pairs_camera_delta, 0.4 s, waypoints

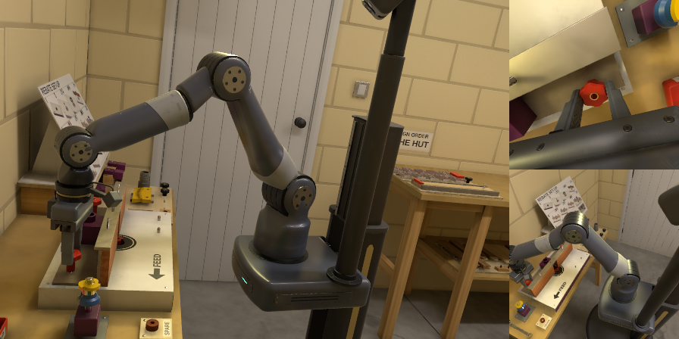R -370 170 920, -15 96 26, 5 27 -96, 35. Base. Camera 542, 15 -95 -26

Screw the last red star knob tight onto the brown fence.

position x=+0 y=+0 z=+0 rotation rx=-7.7 ry=+50.1 rz=+13.6 grip=-9
